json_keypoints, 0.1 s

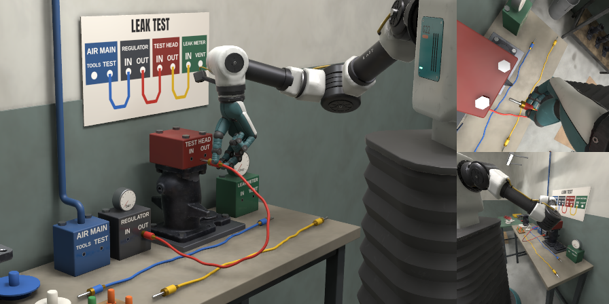R 383 -361 1015, 45 37 -81, -71 -39 -58, 7, tips 15 34 124, 24 56 126, 7 56 126, -10 42 56, -22 42 51. Base. Camera 668 1240 1411, -18 -96 -22, -98 18 1
{"arm": {"points": [329.3, -405.7, 1112.4, 393.2, -355.4, 1023.1, 373.7, -366.1, 1007.3], "thumb": [14.6, 33.7, 124.5], "index": [24.3, 56.3, 125.6], "middle": [6.7, 55.8, 125.6], "ring": [-10.5, 42.4, 55.9], "little": [-22.1, 41.8, 51.0]}, "base": [0.0, 0.0, 0.000]}

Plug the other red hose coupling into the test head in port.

{"arm": {"points": [336.1, -413.5, 1111.9, 397.1, -364.6, 1020.3, 382.8, -372.5, 1008.7], "thumb": [22.6, 82.2, 95.0], "index": [17.9, 30.8, 112.5], "middle": [4.3, 32.4, 111.0], "ring": [-10.6, 42.6, 55.5], "little": [-21.4, 41.0, 50.9]}, "base": [0.1, 0.0, 0.000]}
